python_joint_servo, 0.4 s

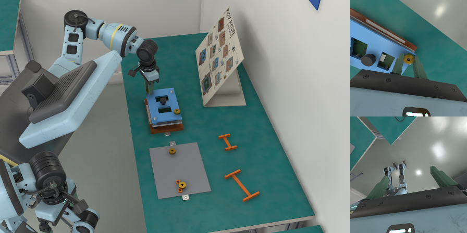R joints 28 131 36 121 141 -91 46, 329 -281 347, 0 0 -100, 0 -100 0, 110. L joints 95 119 -76 122 96 -77 -131, 254 565 85, 0 0 -100, -70 71 0, 25. Torso joints 363. Base. Camera 785 -789 1337, -21 68 -70, 96 29 0
right.servo_j([0.496, 2.292, 0.636, 2.115, 2.469, -1.589, 0.810])
right.gripper.move(0.110)
left.servo_j([1.665, 2.077, -1.319, 2.134, 1.679, -1.349, -2.292])
left.gripper.move(0.025)
torso.move(0.363)
base.move(0.000, 0.000, 0.000)

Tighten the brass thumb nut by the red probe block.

left.servo_j([1.665, 2.077, -1.314, 2.134, 1.682, -1.353, -2.309])
left.gripper.move(0.036)
